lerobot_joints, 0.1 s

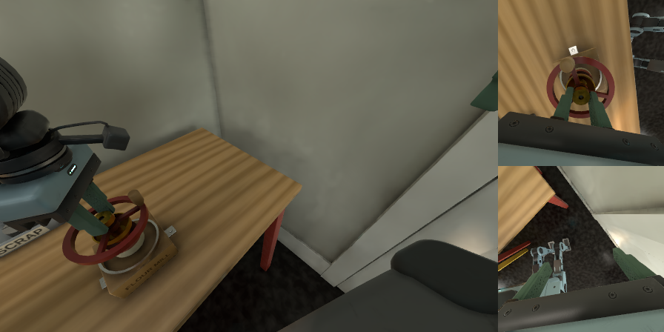R joints 56 131 11 112 -40 104 -156, 298 -399 344, 0 0 -100, 0 -100 0, 110. L joints 134 39 -79 114 -75 102 -17, 445 151 158, 0 0 -100, -100 8 0, 28. Torso joints 305. Base. Camera 222 -29 411, 69 -26 -68, -35 -93 0
{"right_j1.pos": 55.9, "right_j2.pos": 130.6, "right_j3.pos": 10.9, "right_j4.pos": 111.8, "right_j5.pos": -39.7, "right_j6.pos": 104.1, "right_j7.pos": -155.9, "right_grip.pos": 100, "left_j1.pos": 133.9, "left_j2.pos": 38.6, "left_j3.pos": -79.4, "left_j4.pos": 113.7, "left_j5.pos": -75.2, "left_j6.pos": 102.2, "left_j7.pos": -17.0, "left_grip.pos": 26, "t1.pos": 305.3, "forward.pos": 0.0, "left.pos": 0.0, "turn_left.pos": 0.0}

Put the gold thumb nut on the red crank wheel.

{"right_j1.pos": 55.7, "right_j2.pos": 130.8, "right_j3.pos": 11.2, "right_j4.pos": 111.3, "right_j5.pos": -39.5, "right_j6.pos": 104.4, "right_j7.pos": -156.1, "right_grip.pos": 100, "left_j1.pos": 132.7, "left_j2.pos": 38.4, "left_j3.pos": -77.8, "left_j4.pos": 113.5, "left_j5.pos": -75.6, "left_j6.pos": 103.1, "left_j7.pos": -47.5, "left_grip.pos": 17, "t1.pos": 302.3, "forward.pos": 0.0, "left.pos": 0.0, "turn_left.pos": 0.0}
